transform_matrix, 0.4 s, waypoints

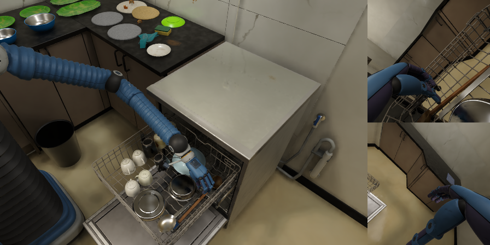R 632 40 925, 0 0 -100, 100 0 0, 116, tips 15 -27 139, 23 111 142, 6 111 142, -11 112 137. L 783 645 398, 37 -1 -93, -93 5 -37, 25, tips 14 -21 144, 23 -61 142, 5 -61 142, -10 -61 137. Camera 1114 180 1439, -47 49 -73, 72 70 1
right matrix: 0.001 1.000 0.003 0.632 1.000 -0.001 0.003 0.040 0.003 0.003 -1.000 0.925; gripper: 0.116; thumb: 0.015 -0.027 0.139; index: 0.023 0.111 0.142; middle: 0.006 0.111 0.142; ring: -0.011 0.112 0.137
left matrix: -0.046 -0.927 0.373 0.783 -0.999 0.047 -0.007 0.645 -0.011 -0.373 -0.928 0.398; gripper: 0.025; thumb: 0.014 -0.021 0.144; index: 0.023 -0.061 0.142; middle: 0.005 -0.061 0.142; ring: -0.010 -0.061 0.137

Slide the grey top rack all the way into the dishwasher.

right matrix: 0.001 1.000 0.002 0.632 1.000 -0.001 0.003 0.040 0.003 0.002 -1.000 0.925
left matrix: 0.039 -0.926 0.375 0.768 -0.999 -0.034 0.020 0.559 -0.006 -0.375 -0.927 0.449; gripper: 0.023; thumb: 0.014 -0.022 0.144; middle: 0.006 -0.060 0.142
